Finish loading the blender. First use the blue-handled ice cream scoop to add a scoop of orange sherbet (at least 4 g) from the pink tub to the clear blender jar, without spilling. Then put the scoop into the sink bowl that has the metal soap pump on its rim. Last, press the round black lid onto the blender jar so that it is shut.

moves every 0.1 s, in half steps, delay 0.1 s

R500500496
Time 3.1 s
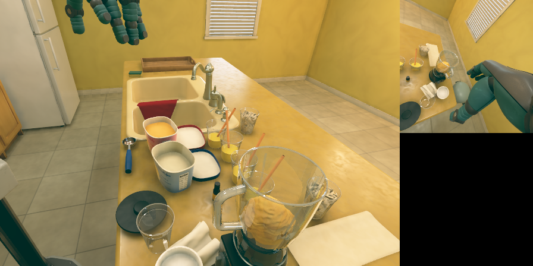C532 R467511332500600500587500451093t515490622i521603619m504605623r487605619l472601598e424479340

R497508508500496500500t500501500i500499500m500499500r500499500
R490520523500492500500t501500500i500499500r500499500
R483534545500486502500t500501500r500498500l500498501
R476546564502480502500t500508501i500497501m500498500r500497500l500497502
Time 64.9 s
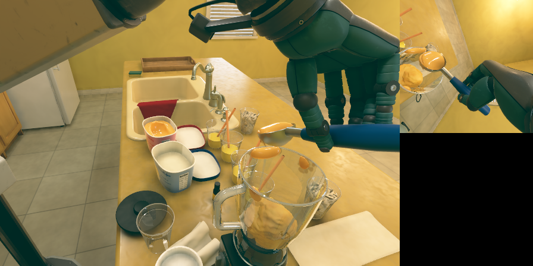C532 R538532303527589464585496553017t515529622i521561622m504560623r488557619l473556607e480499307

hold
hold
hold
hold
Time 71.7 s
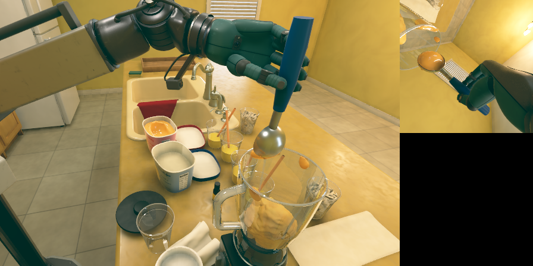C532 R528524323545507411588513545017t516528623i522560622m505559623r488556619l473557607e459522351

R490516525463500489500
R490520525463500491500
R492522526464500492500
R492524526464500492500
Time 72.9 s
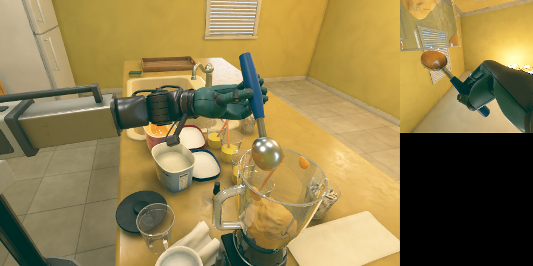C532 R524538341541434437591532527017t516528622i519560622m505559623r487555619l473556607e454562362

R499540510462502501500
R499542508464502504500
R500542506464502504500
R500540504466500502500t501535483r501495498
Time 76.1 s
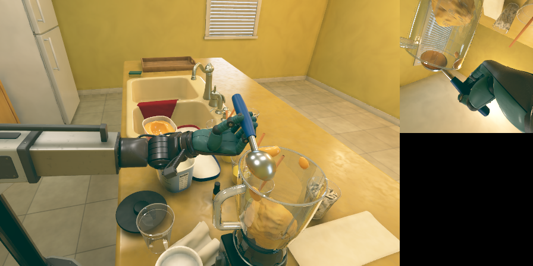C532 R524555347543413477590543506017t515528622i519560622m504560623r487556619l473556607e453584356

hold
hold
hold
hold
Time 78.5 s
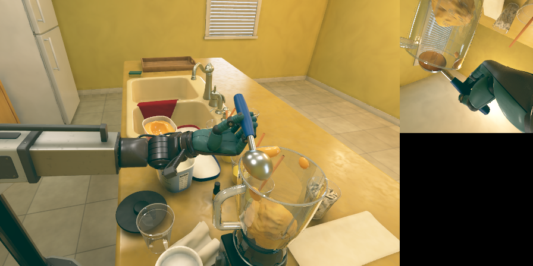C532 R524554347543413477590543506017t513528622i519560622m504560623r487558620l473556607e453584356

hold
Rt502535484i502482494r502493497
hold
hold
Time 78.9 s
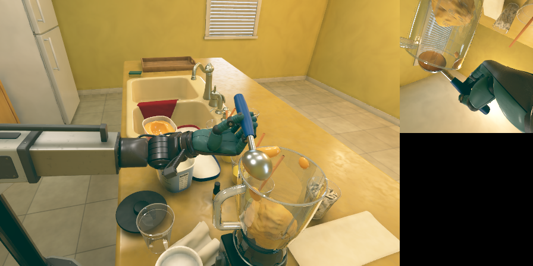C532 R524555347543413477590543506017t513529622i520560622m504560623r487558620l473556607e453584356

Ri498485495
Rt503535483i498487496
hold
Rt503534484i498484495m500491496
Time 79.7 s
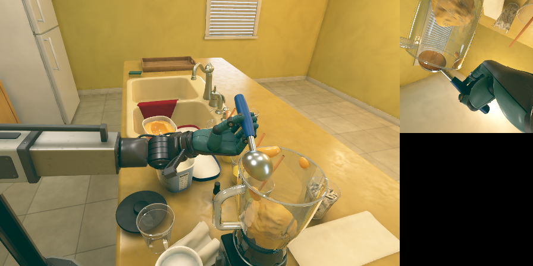C532 R524554347543413477590543506017t514529622i521562623m503561623r488559620l473556607e453584356

hold
hold
R492510499496500498500
R486522503492498495500
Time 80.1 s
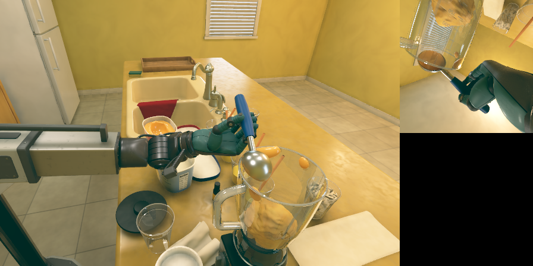C532 R524554347543413477590543506017t514529622i522561623m503561623r488559620l473556607e453584356

R486522501492496493500t504534484
R490516499494496494500
R492512497
R494508498
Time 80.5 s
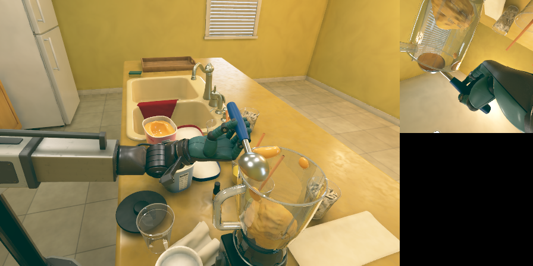C532 R521558348540410482592539506017t514529622i522561623m503561623r488558619l473556607e451589354

R490500499r500494498
R488494499
R484492499
R484490499
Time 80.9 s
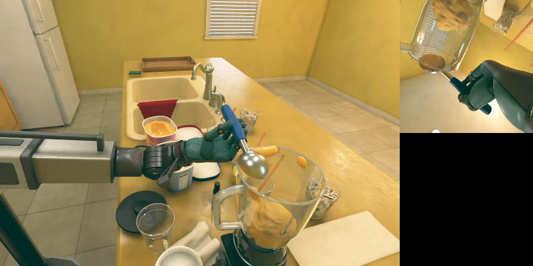C532 R519559349540410483592539506017t515529622i522562623m503560623r487558619l473556607e449590354

R484490501
R484492501
R484492501
R484492499
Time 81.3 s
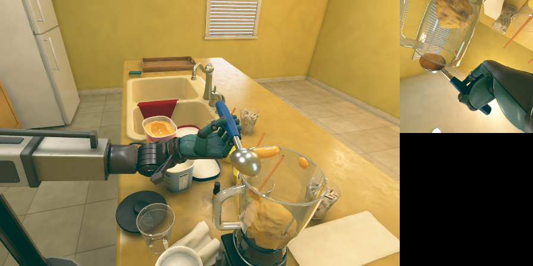C532 R516557349540410483592539506017t515529622i522562623m503560623r487558619l473556607e446588355

R484492499
R482492501
R482494501
R484494499
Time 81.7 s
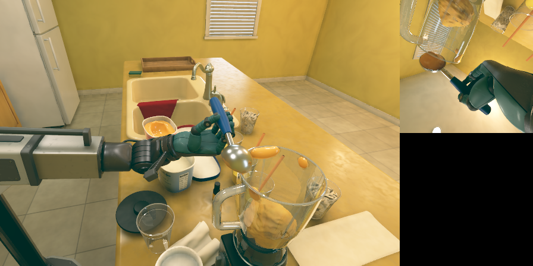C532 R512556350540410482592539506017t515529622i522562623m503561623r487558619l473556607e442587355

R490492499502500504500
R496490498503500510500
R500488496505500520500
R506484496504500526500
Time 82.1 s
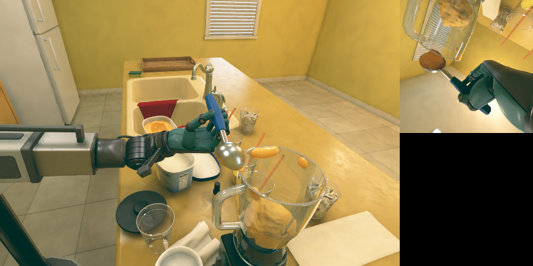C532 R510554350543412481590542506017t515529622i522562623m503561623r487558619l473556607e439584356

R508482497504500530500
R510482495506500532500t503533484i498480493
R510482495506500532500
R510482495506500532500
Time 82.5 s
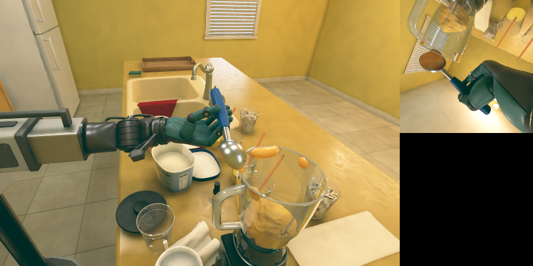C532 R512552350561424478579561508017t515529622i522562623m503561623r487558619l473556607e435573356

R512482495508500535500
R514484495508500537500
R516486495508500537500
R517488493507500539500
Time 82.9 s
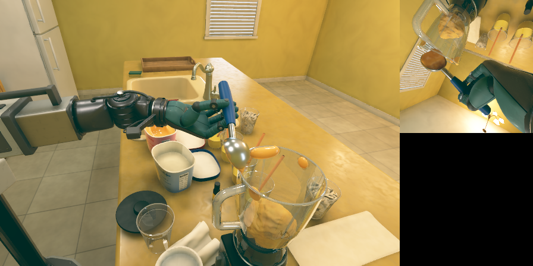C532 R515549349578442475562578511017t515530622i521562623m503561623r487558619l473556607e435559356

R517490493505500538500
R516490495505500538500
R516492495507498539500
R514494495507496539500
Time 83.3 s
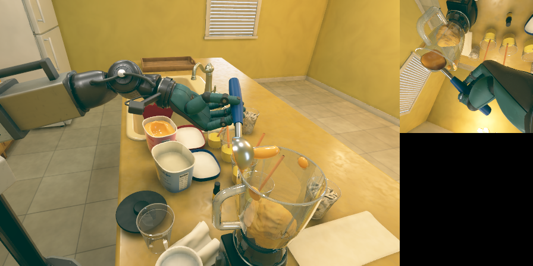C532 R518548348589464473541590515017t515530622i521562623m503561623r487557619l473556607e440544356

R512494495505496538500
R512494495505494538500
R512494495505494538500
R512496495505496538500
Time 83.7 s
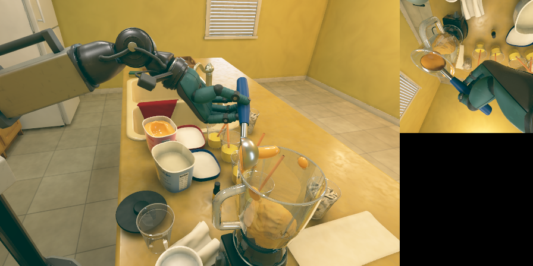C532 R521547348596492475513597520017t515530622i521562623m503561623r487557619l473556607e448530353

R512496495505496538500
R512498495505494538500
R510500495503494538500t502533485m501491496r501494498
R508500497503494538500
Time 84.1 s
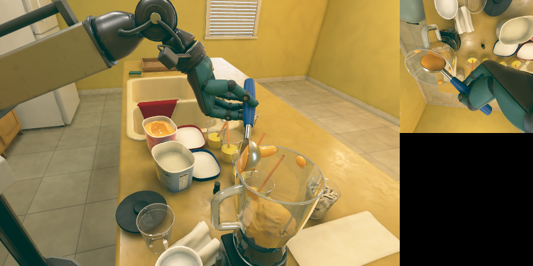C532 R524548348596520480485596524017t515530622i521562623m503560623r487557619l473556607e460519351

R508500497504494534500
R508500497502496528500
R504492496501498518500
R500482498501500510500
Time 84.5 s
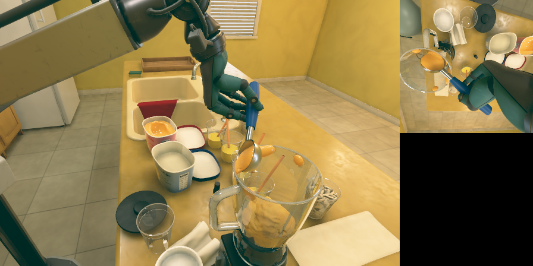C532 R525549348587547486457587524017t515530622i521562623m503560623r487557619l473556607e472511349

R502472496504504502500
R506464496508508497500
R512462495514516495500
R517464493520522495500
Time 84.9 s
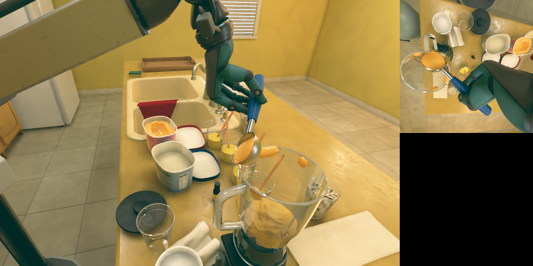C532 R526544348585550485455585528017t515530622i521562623m503560623r487557619l473556607e475505348

R521464491524526496500
R521462489526526494500
R519462485526526494500
R517464483526528496500
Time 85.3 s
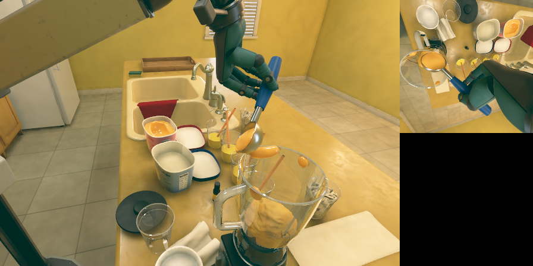C532 R530536347584550479465580549017t515530622i521562623m503560623r487557619l473556607e477499344

R517466483528528496500
R515468483528526494500
R511468481526526494500
R509470479524526494500
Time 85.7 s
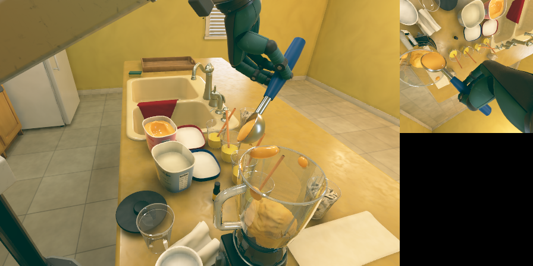C532 R533530344581552473478570568017t515530622i521562623m503560623r487557619l473556607e479494338

R509474481522522496500t501532485i499479493
R507480484518518497500
R503488490510510499500
R500496494
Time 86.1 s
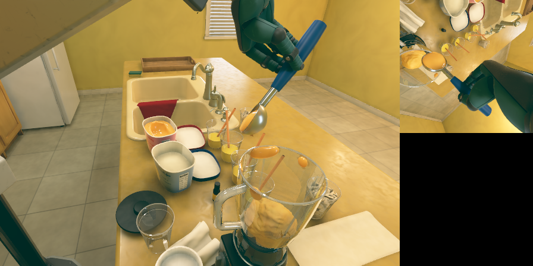C532 R535524340577555468495556583017t515530622i519562623m503560623r487557619l473556607e479491334

Ri502478493
hold
hold
Ri497481494
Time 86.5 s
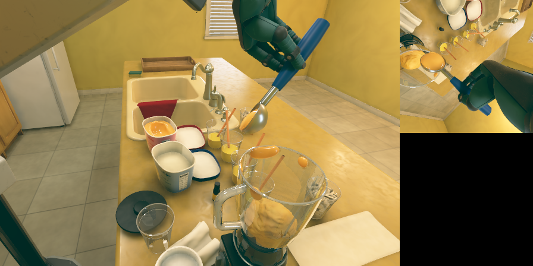C532 R536523339577555467496555584017t515529622i523561623m504560623r487558620l473556607e479491333

hold
hold
hold
hold
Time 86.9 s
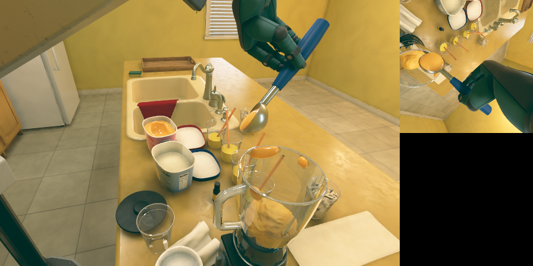C532 R535523339577555467496555584017t515529622i520561622m504560623r487557619l473556607e479491333

hold
hold
hold
hold
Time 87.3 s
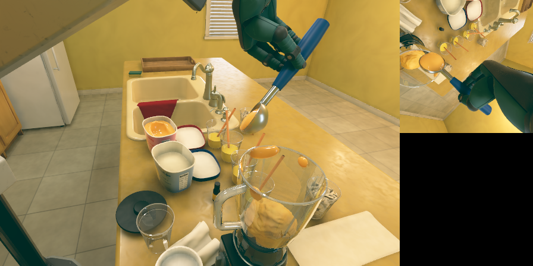C532 R535523339577555467496555584017t515529622i520561622m504560623r487557619l473556607e479491333

hold
hold
hold
hold
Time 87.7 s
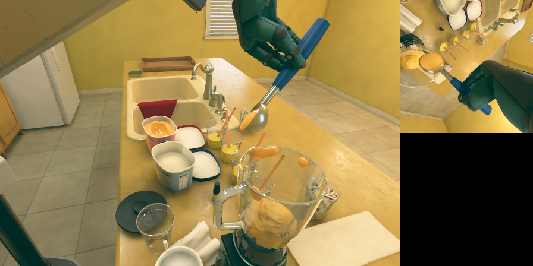C532 R535523339577555467496555584017t515529622i520561622m504560623r487557619l473556607e479491333

hold
hold
hold
hold
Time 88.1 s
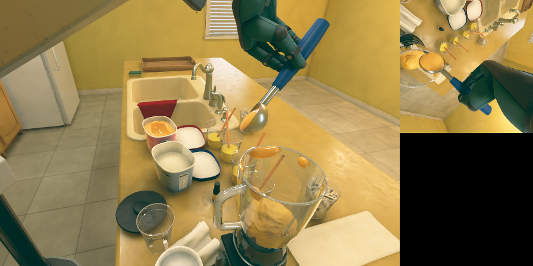C532 R535523339577555467496555584017t515529622i520561622m504560623r487557619l473556607e479491333

hold
hold
hold
hold
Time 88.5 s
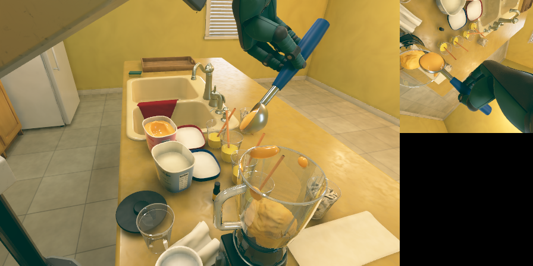C532 R535523339577555467496555584017t515529622i520561622m504560623r487557619l473556607e479491333

hold
hold
hold
hold
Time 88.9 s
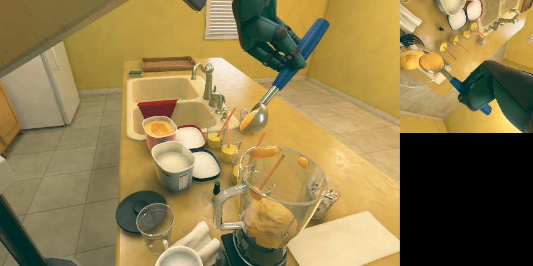C532 R535523339577555467496555584017t515529622i520561622m504560623r487557619l473556607e479491333

hold
hold
hold
hold
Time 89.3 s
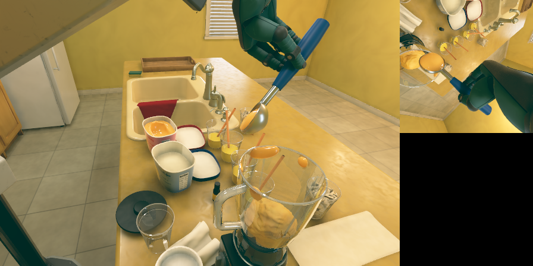C532 R535523339577555467496555584017t515529622i520561622m504560623r487557619l473556607e479491333

hold
hold
hold
hold
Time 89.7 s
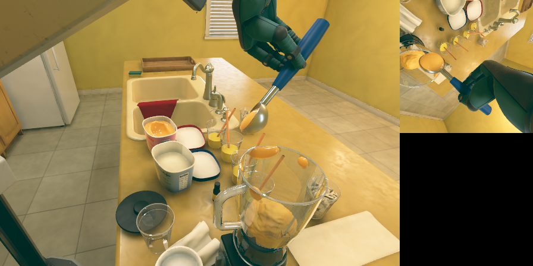C532 R535523339577555467496555584017t515529622i520561622m504560623r487557619l473556607e479491333

hold
hold
hold
hold
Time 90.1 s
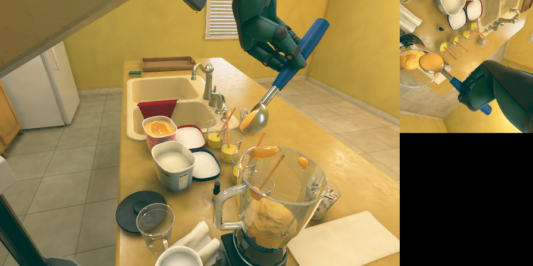C532 R535523339577555467496555584017t515529622i520561622m504560623r487557619l473556607e479491333

hold
hold
hold
hold
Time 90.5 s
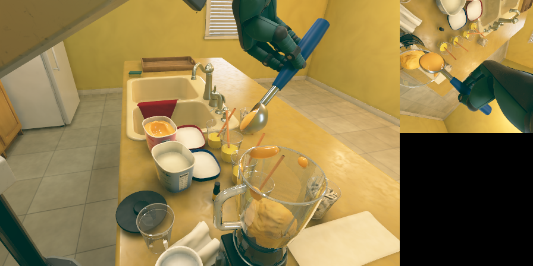C532 R535523339577555467496555584017t515529622i520561622m504560623r487557619l473556607e479491333

hold
hold
hold
Rt502533485i500480493
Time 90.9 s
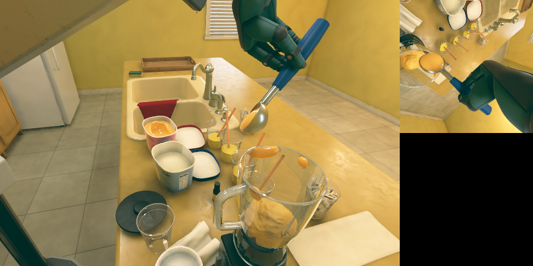C532 R535523339577555467496555584017t515529622i520561622m504560623r487557619l473556607e479491333

hold
hold
hold
hold
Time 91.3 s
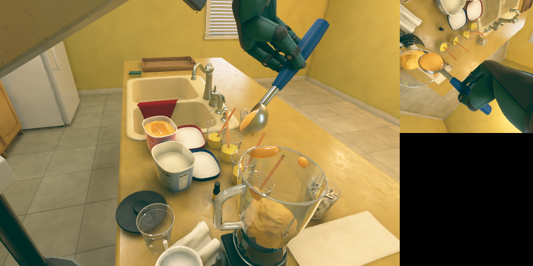C532 R535523339577555467496555584017t515529622i522561622m504560623r487557619l473556607e479491333

hold
hold
hold
hold
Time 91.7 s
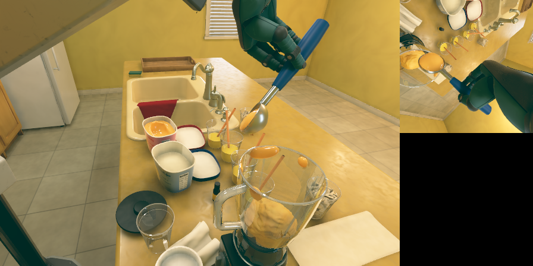C532 R535523339577555467496555584017t515529622i522561622m504560623r487557619l473556607e479491333

hold
hold
hold
hold
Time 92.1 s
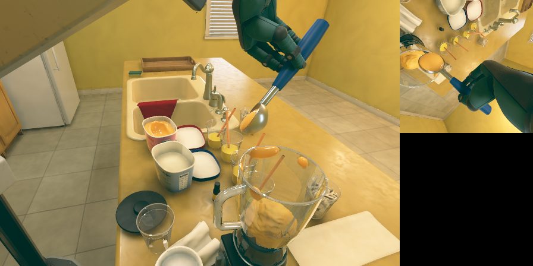C532 R535523339577555467496555584017t515529622i522561622m504560623r487557619l473556607e479491333

hold
hold
hold
hold
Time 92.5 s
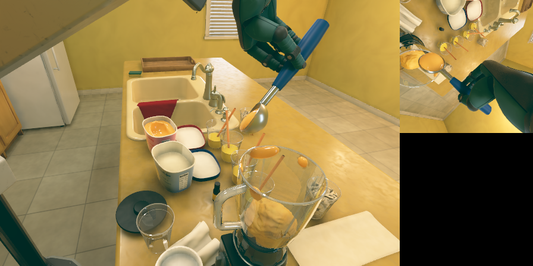C532 R535523339577555467496555584017t515529622i522561622m504560623r487557619l473556607e479491333

hold
hold
hold
hold
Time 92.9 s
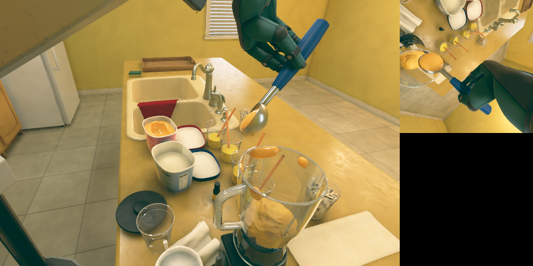C532 R535523339577555467496555584017t515529622i522561622m504560623r487557619l473556607e479491333

hold
hold
hold
hold
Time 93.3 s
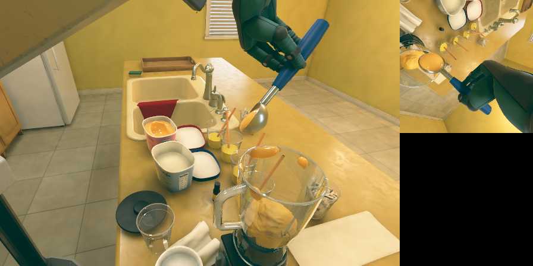C532 R535523339577555467496555584017t515529622i522561622m504560623r487557619l473556607e479491333

hold
hold
hold
hold
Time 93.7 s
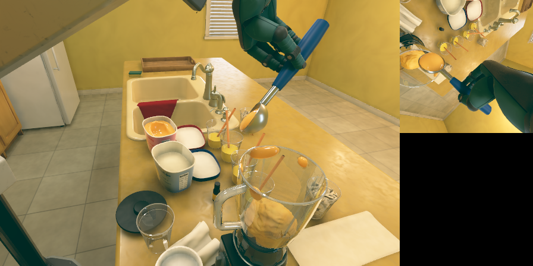C532 R535523339577555467496555584017t515529622i522561622m504560623r487557619l473556607e479491333

hold
hold
hold
hold
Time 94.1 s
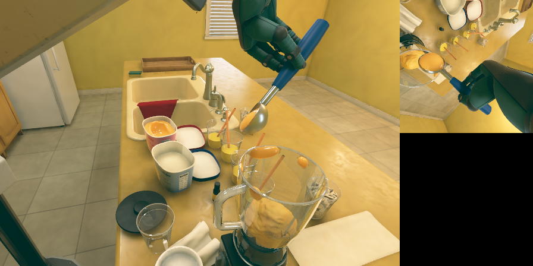C532 R535523339577555467496555584017t515529622i522561622m504560623r487557619l473556607e479491333

hold
hold
Rt503533485
hold
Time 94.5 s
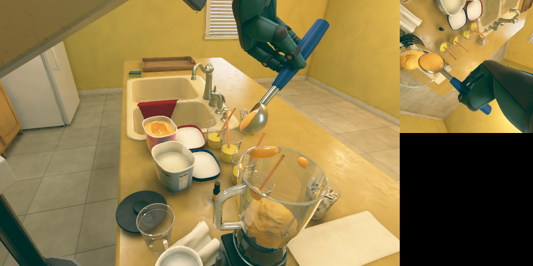C532 R535523339577555467496555584017t515529622i522561622m504560623r487557619l473556607e479491333

hold
hold
hold
hold
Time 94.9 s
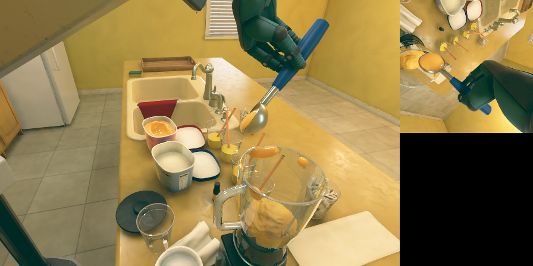C532 R535523339577555467496555584017t515529622i522561623m504560623r487557619l473556607e479491333

hold
hold
hold
hold
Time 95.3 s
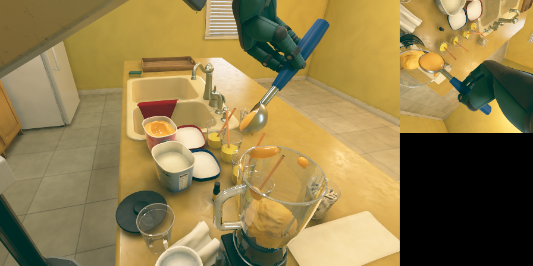C532 R535523339577555467496555584017t515529622i522561623m504560623r487557619l473556607e479491333

hold
hold
hold
hold
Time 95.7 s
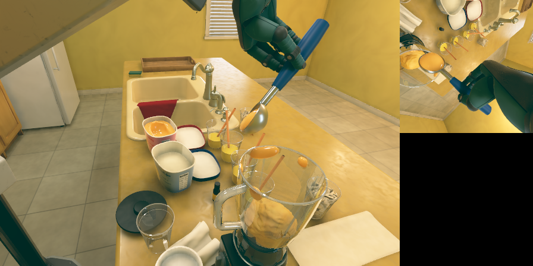C532 R535523339577555467496555584017t515529622i522561623m504560623r487557619l473556607e479491333

hold
hold
hold
hold
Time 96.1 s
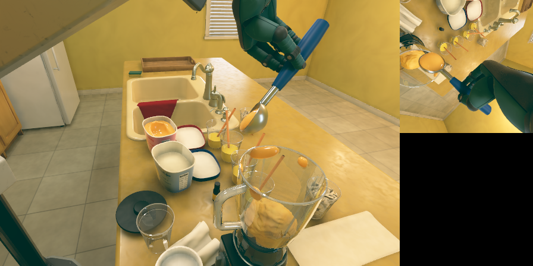C532 R535523339577555467496555584017t515529622i522561623m504560623r487557619l473556607e479491333

hold
hold
hold
hold
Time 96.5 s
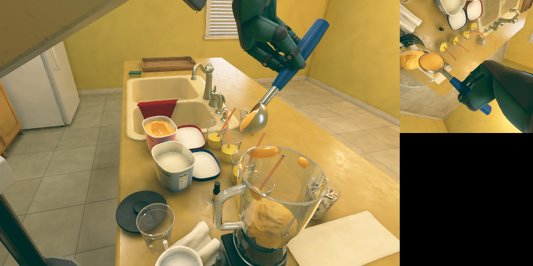C532 R535523339577555467496555584017t515529622i522561623m504560623r487557619l473556607e479491333

hold
hold
hold
hold
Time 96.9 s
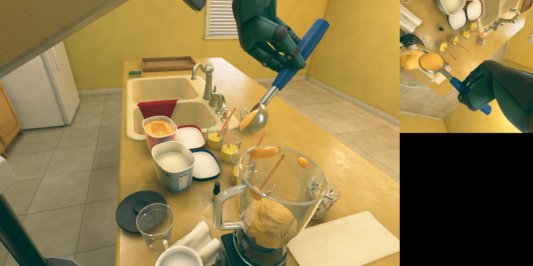C532 R535523339577555467496555584017t515529622i522561623m504560623r487557619l473556607e479491333

hold
hold
hold
hold
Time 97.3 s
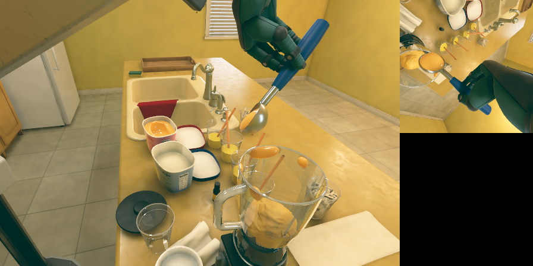C532 R535523339577555467496555584017t515529622i522561623m504560623r487557619l473556607e479491333

hold
hold
hold
Ri498479492r502493497
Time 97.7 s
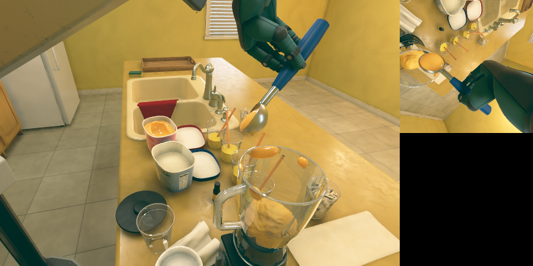C532 R535523339577555467496555584017t515529622i522561623m504560623r487557619l473556607e479491333

hold
hold
Ri501479493r500496498
hold
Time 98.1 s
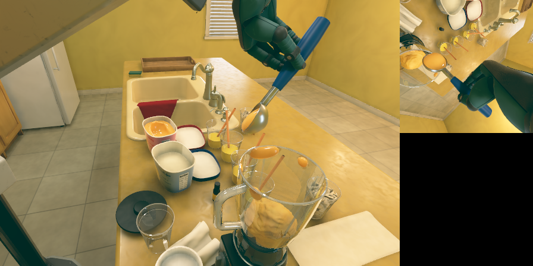C532 R535523339577555467496555584017t516529622i518562622m504560622r489556619l473556607e479491333

hold
hold
Ri501478493r501497499
hold
